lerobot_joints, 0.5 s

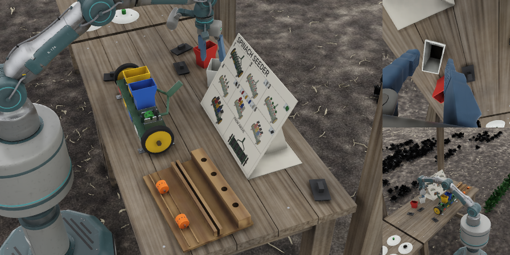R joints 19 52 51 0 77 -51, 711 -236 120, -1 1 -100, -53 85 1, 56. Torso joints 115. Base. Camera -400 -1503 1196, 48 60 -64, 75 -66 -5
{"j1.pos": 19.2, "j2.pos": 52.0, "j3.pos": 51.3, "j4.pos": 0.2, "j5.pos": 77.0, "j6.pos": -51.5, "grip.pos": 62, "t1.pos": 114.7, "forward.pos": 0.0, "left.pos": 0.0, "turn_left.pos": 0.0}

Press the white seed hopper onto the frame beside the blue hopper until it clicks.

{"j1.pos": 19.1, "j2.pos": 54.8, "j3.pos": 47.4, "j4.pos": 0.2, "j5.pos": 77.5, "j6.pos": -53.9, "grip.pos": 62, "t1.pos": 114.7, "forward.pos": 0.0, "left.pos": 0.1, "turn_left.pos": 0.0}
